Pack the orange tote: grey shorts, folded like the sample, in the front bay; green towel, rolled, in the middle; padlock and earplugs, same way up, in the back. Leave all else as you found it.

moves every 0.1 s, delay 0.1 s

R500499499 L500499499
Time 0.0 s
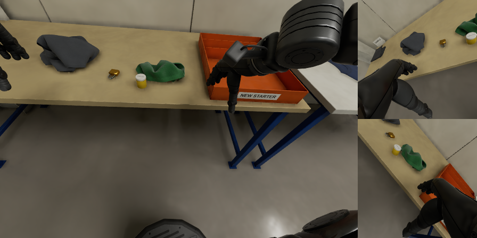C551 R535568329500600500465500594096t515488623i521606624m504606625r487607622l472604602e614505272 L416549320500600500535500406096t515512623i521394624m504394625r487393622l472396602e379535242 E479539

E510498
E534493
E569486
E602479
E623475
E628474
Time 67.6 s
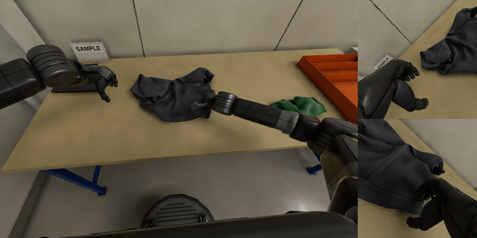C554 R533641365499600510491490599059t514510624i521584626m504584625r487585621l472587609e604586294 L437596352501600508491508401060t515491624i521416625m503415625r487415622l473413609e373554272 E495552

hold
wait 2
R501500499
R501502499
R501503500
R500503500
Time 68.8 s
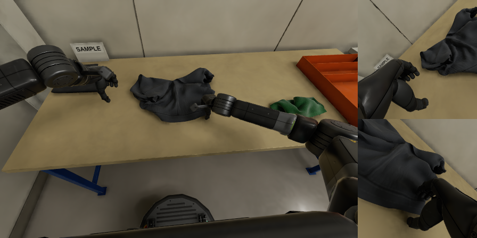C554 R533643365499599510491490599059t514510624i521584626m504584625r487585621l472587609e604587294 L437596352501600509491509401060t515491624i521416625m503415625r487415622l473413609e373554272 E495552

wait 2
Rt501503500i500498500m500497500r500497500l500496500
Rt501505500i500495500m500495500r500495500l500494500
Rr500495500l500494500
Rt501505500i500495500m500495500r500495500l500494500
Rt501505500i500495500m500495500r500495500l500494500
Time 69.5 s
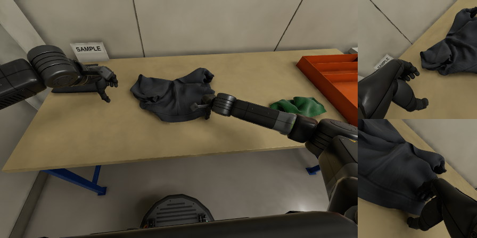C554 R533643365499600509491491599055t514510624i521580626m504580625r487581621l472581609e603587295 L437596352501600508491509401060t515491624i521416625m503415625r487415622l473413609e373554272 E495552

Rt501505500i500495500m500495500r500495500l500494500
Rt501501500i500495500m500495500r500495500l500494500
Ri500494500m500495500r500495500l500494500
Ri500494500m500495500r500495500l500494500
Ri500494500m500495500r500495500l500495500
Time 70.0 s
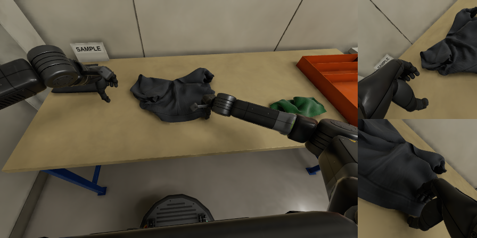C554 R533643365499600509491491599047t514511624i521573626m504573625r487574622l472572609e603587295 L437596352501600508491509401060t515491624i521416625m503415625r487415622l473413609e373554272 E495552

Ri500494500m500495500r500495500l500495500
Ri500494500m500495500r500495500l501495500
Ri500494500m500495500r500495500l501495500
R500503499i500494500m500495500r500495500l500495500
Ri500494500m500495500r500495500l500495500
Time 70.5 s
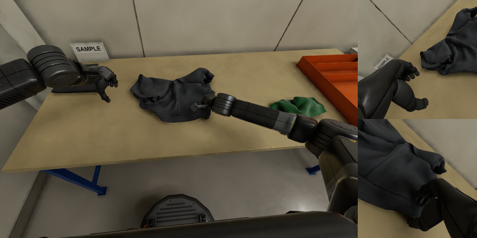C554 R533643365499600510491490599039t514511624i521564626m504566625r487567622l473564609e603587295 L437596352501600508491509401060t515491624i521416625m503415625r487415622l473413609e373554272 E495552

Ri500494500m500495500r500495500l500495500
Ri500494500m500494500r500495500l500495500
Ri500493500m500494500r500494500l500495500
Ri500493499m500494499r500494500l500495500
Ri500493499m500494500r500494500l500495500
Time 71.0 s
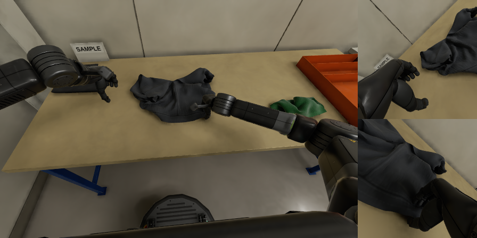C554 R533643365499600510491490599031t514511624i521555626m504558626r487560622l472557609e603587295 L437596352501600509491509401060t515491624i521416625m503415625r487415622l473413609e373554272 E495552

Ri500494498m500494499r500494500l500495500
Rm500495500r500494500l500495500
Rm500494499r500494499
Rt501506501i500501501m500497500r500494499
Rt502522498i500496499m501497498
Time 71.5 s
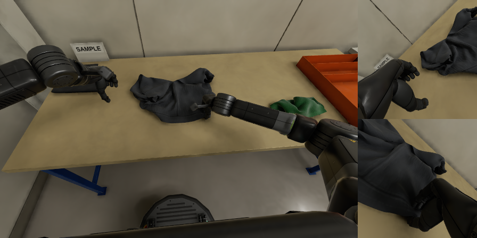C554 R533643365499600510491490599023t514511624i521547624m504550626r487551622l472549609e603587295 L437596352501600508491509401060t515491624i521416625m503415625r487415622l473413609e373554272 E495552

Rt503536493i499488495m501494496
R501503499501501500500t505544486i498481490m501490494
Rt503532488m501490496
hold
R501501499t503529488 L501499499
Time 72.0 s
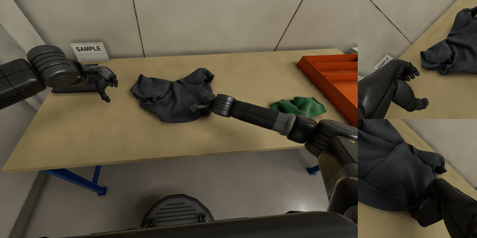C554 R533644365499599510491490599000t516531622i520544623m504544623r487547621l472549609e603587294 L437596352501600508491508401060t515491624i521416625m503415625r487415622l473413609e373554272 E495552

R501502499t503530488
R501503499
hold
Rt503529487
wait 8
R500497499
R500491499
R499483499
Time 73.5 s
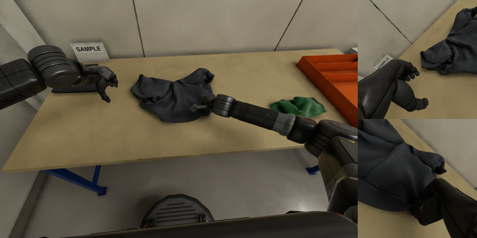C554 R533643365500599510491490599000t516533623i520546624m503544624r487547621l472549609e603588295 L437597352501600508491509401060t515491624i521416625m503415625r487415622l473413609e374554272 E495552

R499475499
R499470499
R500468499
R499467498
R500466499
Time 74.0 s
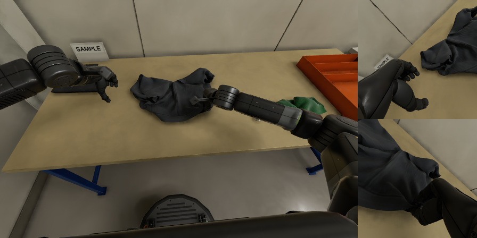C554 R533632365499599510491490599000t516534623i520546624m503543624r487547621l472549609e604584296 L437596352501600508491509401060t515491624i521416625m503415625r487415622l473413609e373554272 E495552

R501467498e504484505
R503467499
R505467499
R507468499501500500500
R510469498
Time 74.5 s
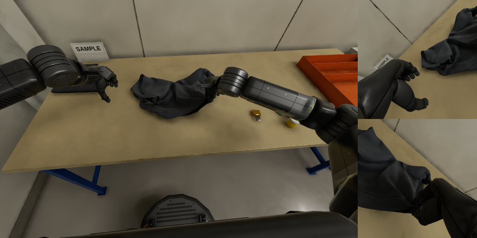C554 R533615365499599510492490599000t516534623i520546624m503544624r487547621l472549609e606576298 L437596352501600508491508401060t515491624i521416625m503415625r487415622l473413609e373554272 E495552

R512469498502500500500
R514470498
R515471499502500500500
R516472498502499501500
R518472498502499501500e513485491
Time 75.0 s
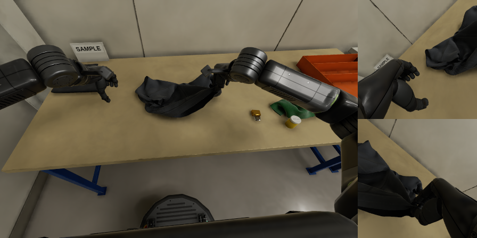C554 R539600364499599513492487599000t516534623i520546624m503544624r487547621l472549609e610570296 L437596352501600508491509401060t515491624i521416625m503415625r487415622l473413609e373554272 E495552

R518475498502500500500e513485491
R517477499502500500500
R513482499
R510486499501500500500
R505493499
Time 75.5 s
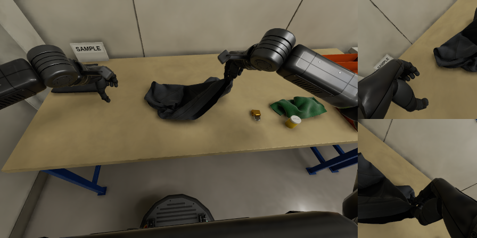C554 R548589364499599516491484598000t516534623i520546624m503543624r487547621l472549609e616564291 L437596352501600508491508401060t515491624i521416625m503415625r487415622l473413609e373554272 E495552

hold
hold
hold
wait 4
R498493498501500501500
R496487496
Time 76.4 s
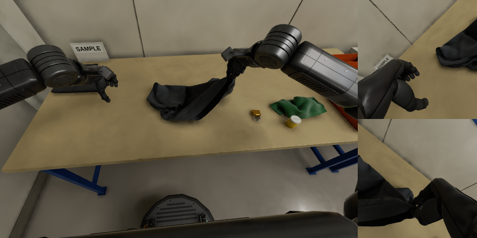C554 R549587364499599517491483598000t516534623i520546624m503543624r487547621l472549609e617563291 L437596352501600508491509401060t515491624i521416625m503415625r487415622l473413609e373554272 E495552

R493480495501500500500
R490475494502500500500
R487471494503500500500
R486469493503500500500
R485468494503500500500
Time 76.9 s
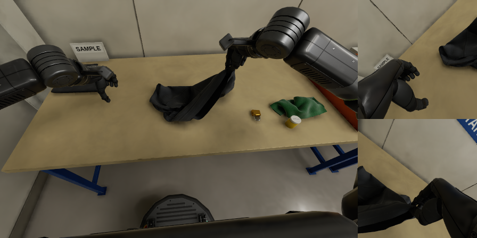C554 R544576362498598520491479597000t516534623i520546624m503543624r487547621l472549609e615561294 L437596352501600508491508401060t515491624i521416625m503415625r487415622l473413609e373554272 E495552

R485468494503500501500
R484468495503500501500
R484468495504500501500e486485513
R483469496504500500500e486484513
R482469496505500500500e485485513
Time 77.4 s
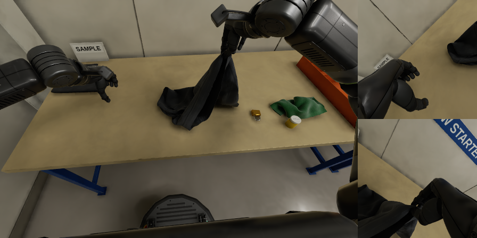C554 R536561360497596526491473596000t516534623i520546624m503543624r487547621l472549609e609555300 L437596352501600508491508401060t515491624i521416625m503415625r487415622l473413609e373554272 E495552

R482470496505500501500e484484512
R482470496505500501500e483486512
R481470496506500501500e481486512
R481471496506500501500e481485511
R481473496506500500500
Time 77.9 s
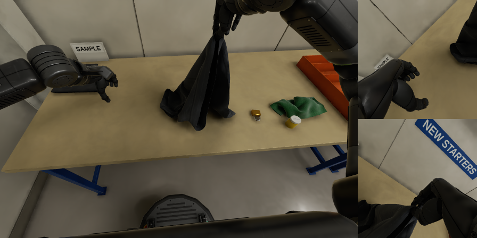C554 R526546359496594535492465593000t516534623i520546624m503543624r487547621l472549609e600548307 L437596352501600508491509401060t515491624i521416625m503415625r487415622l473413609e373554272 E495552

R483476496505500500500
R486480497505500501500
R491486497
R496492498502500500500
hold
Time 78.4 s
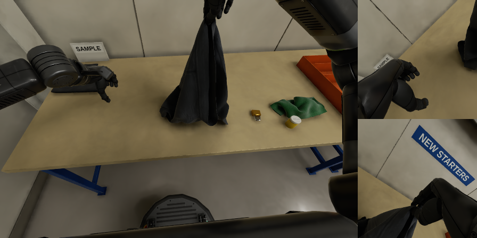C554 R519537359496591542492458590000t516534623i520546624m503543624r487547621l472549609e593541311 L437596352501600508491508401060t515491624i521416625m503415625r487415622l473413609e374554272 E495552

R501498499
hold
hold
hold
hold
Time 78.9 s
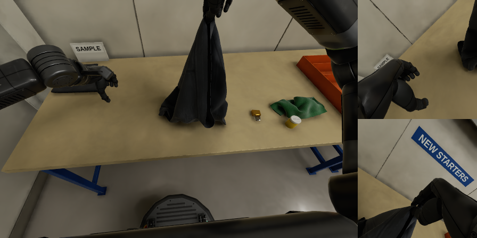C554 R519536359496590542492457590000t516534623i520546624m503543624r487547621l472549609e593541311 L437596352501600508491509401060t515491624i521416625m503415625r487415622l473413609e373554272 E495552

hold
hold
hold
hold
hold
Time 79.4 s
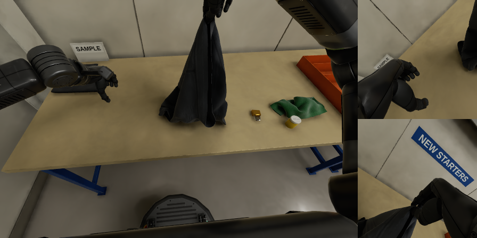C554 R519536359496590542492457590000t516534623i520546624m503543624r487547621l472549609e593541311 L437596352501600508491509401060t515491624i521416625m503415625r487415622l473413609e374554272 E495552

hold
hold
hold
hold
hold
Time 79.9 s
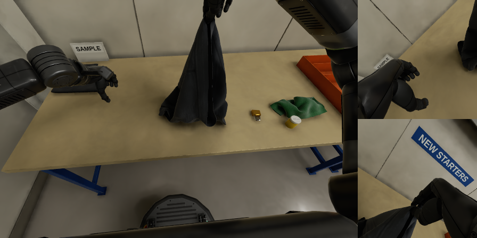C554 R519536359496590542492457590000t516534623i520546624m503543624r487547621l472549609e593541311 L437596352501600508491508401060t515491624i521416625m503415625r487415622l473413609e374554272 E495552

hold
hold
hold
hold
hold
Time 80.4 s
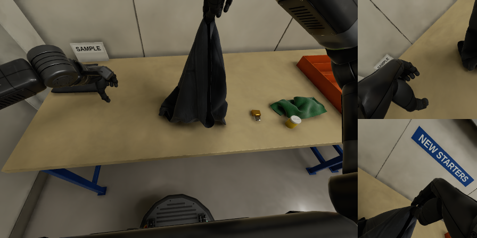C554 R519536359496590542492457590000t516534623i520546624m503543624r487547621l472549609e593541311 L437596352501600508491508401060t515491624i521416625m503415625r487415622l473413609e374554272 E495552

hold
hold
hold
hold
hold
hold
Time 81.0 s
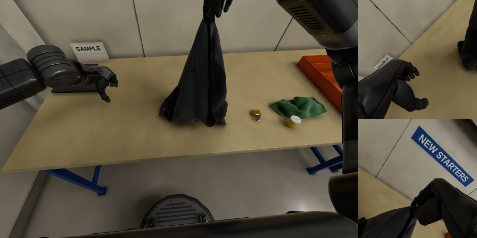C554 R519536359496590542492457590000t516534623i520546624m503543624r487547621l472549609e593541311 L437596352501600508491508401060t515491624i521416625m503415625r487415622l473413609e374554272 E495552

hold
hold
R498497501 L502499495502498499500t500505500i500495500m501496500r500495500l500496499
R496496504501500500500 L504499491504496498500t500508500i500492500m501492500r500492500l500493498
R493495507502500500500 L507499486507494496500
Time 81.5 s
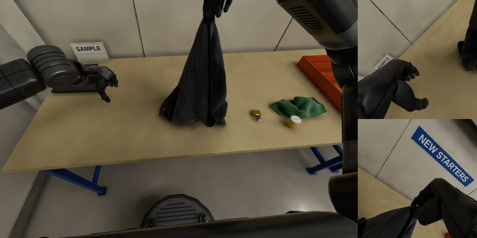C554 R519536359496590542492457590000t516534623i520546624m503543624r487547621l472549609e592541311 L437596351501600509492509401062t515491624i521415625m504415625r487414622l473413609e373554271 E495552

R491494510502500501500 L509499484509492495500m500496500
R489493512502500501500 L511500481510491495500
R488492513503500500500 L512499481511490494500
R487493513503500500500 L513500481511489493500
R488493514 L514500482510489492500
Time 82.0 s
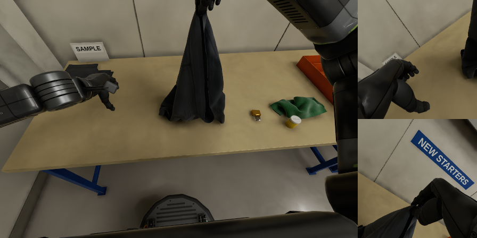C554 R514534365496589545492454589000t516534623i520546624m503543624r487547621l472549609e587540313 L441596344507597525508525403076t515498624i521408625m504408625r487407622l473406608e371558267 E495552

R488493514502500501500 L515500484509489492500
R488493514503500501500 L515499486509489491500
R488493513 L514500488508489490500
R488493513502500500500 L514500490507489490500e510513513
R489493512502500500500 L514500493507489489500e512513515
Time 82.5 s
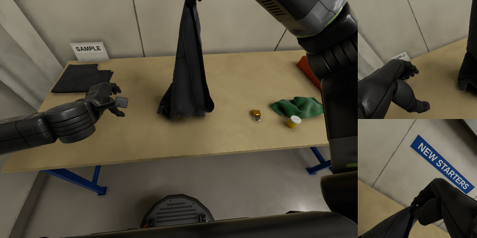C554 R507531373495587549492451587000t516534623i520546624m503543624r487547621l472549609e580539316 L448596337515589543531537412076t515498624i521408625m504408625r487407622l473406608e374565270 E495552

R489493512503500500500 L515500495506489489500
R489494512 L516501496506490488500
R489494512502500501500e489496502 L516502497506490488500
R490494512e488495502 L515503497506490489500
R490493511502500501500e490495501 L515503497505490489500
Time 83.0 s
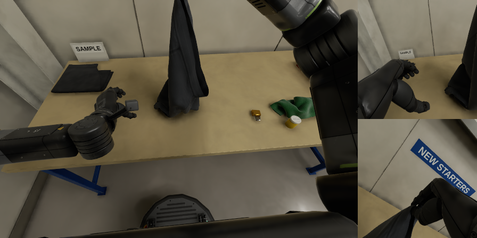C554 R501529380495586551492449586000t516534623i520546624m503543624r487547621l472549609e573537317 L456597336523580556554537425076t515498624i521408625m504408625r487407622l473406608e381573277 E495552

R490494511502500500500 L516503497506490488500
R490495511 L517504497506490488500
R490495510501500500500 L517504498506490488500
R490495510 L517504499506490488500
R491495509501500500500 L516504499505490489500
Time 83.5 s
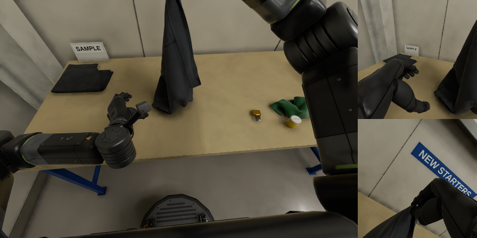C554 R495527387495585553493447584000t516534623i520546624m503543624r487547621l472549609e567534318 L464599335528568568573531439076t515498624i521408625m504408625r487407622l473406608e392585284 E495552

R493495508 L515504499505492490500
R495496506501500501500 L512502499504494492500e520522499
R497497504 L509502499503495494500e516522494
R498497501 Le510515495
R499498499501500500500
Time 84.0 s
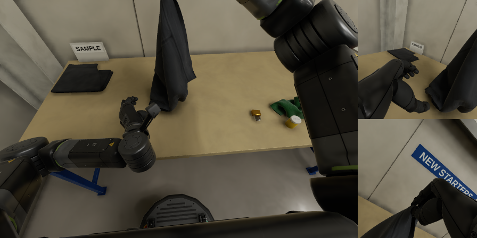C554 R491525391495584554493446584000t516534623i520546624m503543624r487547621l472549609e562534318 L470600335528558576585521452076t515498624i521408625m504408625r487407622l473406608e403596285 E495552

hold
hold
hold
hold
hold
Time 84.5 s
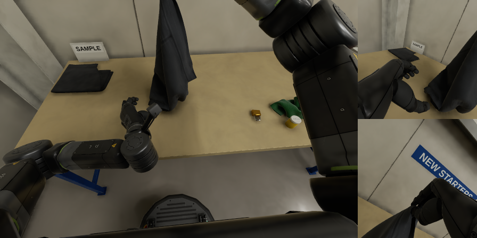C554 R491525391495584554493445583000t516534623i520546624m503543624r487547621l472549609e562534318 L471600335528557577586521453076t515498624i521408625m504408625r487407622l473406608e404597284 E495552

R501498498
hold
R501498498
hold
hold
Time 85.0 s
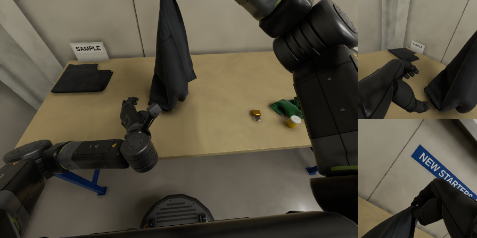C554 R491525391495584554493445583000t516534623i520546624m503543624r487547621l472549609e562534318 L471600335528557577586521453076t515498624i521408625m504408625r487407622l473406608e404597284 E495552

hold
hold
R501495499501500500500 L500496499
R501491499502500500500 L499493500501500499500e499504496
R501486500503500500500 L497490501502500499500e498505494
R500483500504501500500 L495488501502500499500e497505493
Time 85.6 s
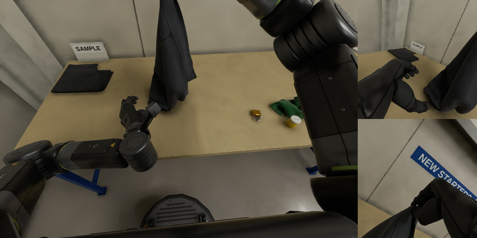C554 R491524391495583556493444583000t516534623i520546624m503543624r487547621l472549609e562533318 L470599336529557577586521453076t515498624i521408625m504408625r487407622l473406608e404597284 E495552

R500480501505501500500 L494484502502500498500e497504494
R500479501505501500500 L494483502503501498500e497506493
R500479501505501501500 L494484503503501498500e496502495
R500478501506501501500 L494484503503500498500
R500478501506501500500 L494483503503500498500
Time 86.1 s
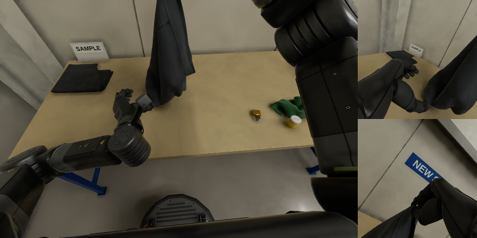C554 R491514393496578562494437578000t516534623i520546624m503543624r487547621l472549609e560530317 L467591338531553579586520453076t515498624i521408625m504408625r487407622l473406608e402600281 E495552

R501479501506501500500 L494483502503501498500
R501478501506501500500 L494483502
R500478501505501501500 L494483502502500498500
R500479501505501501500 L495482503503500498500
R501479501506501500500 L495483503503501498500
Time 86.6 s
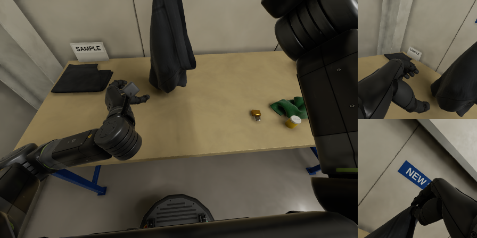C554 R491504395497572570496430572000t516534623i520546624m503543624r487547621l472549609e558526316 L464583339533548581586519453076t515498624i521408625m504408625r487407622l473406608e400597281 E495552

R501479501506501500500 L495483503503501498500e493491501
R501478501506501500500 L494484502e493490501
R500479501505501501500 L494483502503500498500e494491501
R501479501505501501500 L494483502503500498500
R501479501506501500500 L494483503503501498500
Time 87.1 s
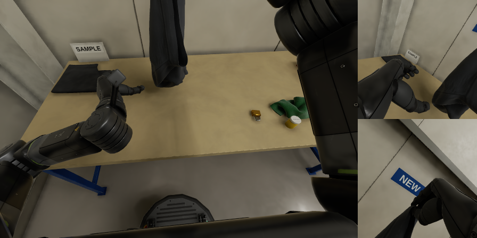C554 R491494396498565576497424565000t515534623i520546624m503543624r487547621l472549609e555522315 L461575341536543583587518453076t515498624i521408625m504408625r487407622l473406608e397593282 E495552

R501478501506501500500 L494482503502501498500
R500479501506501500500e494490496 L495483502502500498500
R501479501505501501500e495490495 L495483502503500498500
R501479502506501501500 L495483503503500499500
R501479501506501500500 L495483503503501499500
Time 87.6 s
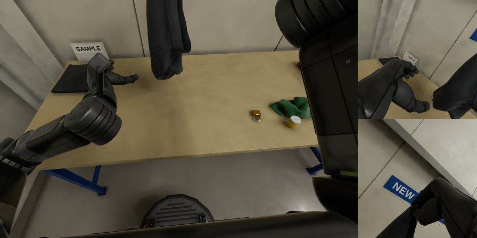C554 R491483398499558582499418557000t515534623i520546624m503543623r487547621l472549609e553518313 L458567343538538584587517453076t515498624i521408625m504408625r487407622l473406608e394590282 E495552

R500480501505501500500 L495484502502501498500
R501482501504501500500 L495486501502500498500e494492499
R501485500504500501500 L497489501502500499500e495493500
R502488499 L498491501
R503494499502500500500
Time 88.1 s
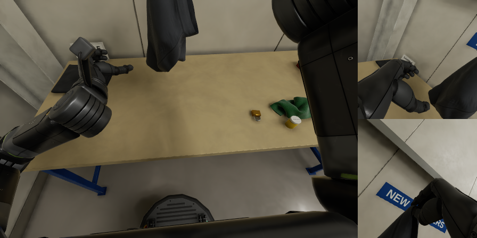C554 R490475400499551586500414551000t515534623i520546624m503543623r487547621l472549609e549515312 L455560345539535585587516453076t515498624i521408625m504408625r487407622l473406608e392587282 E495552

hold
hold
L501499499
hold
hold
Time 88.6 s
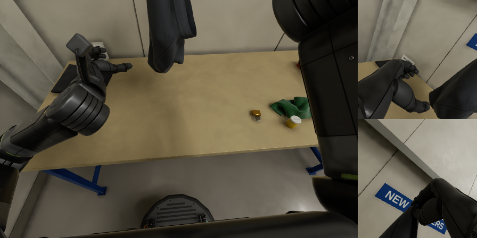C554 R490474400500550587499413550000t515534623i520546624m503543623r487547621l472549609e549514311 L455559345539535585587516453076t515498624i521408625m504408625r487407622l473406608e391586282 E495552

hold
L502499499
hold
hold
L502498498
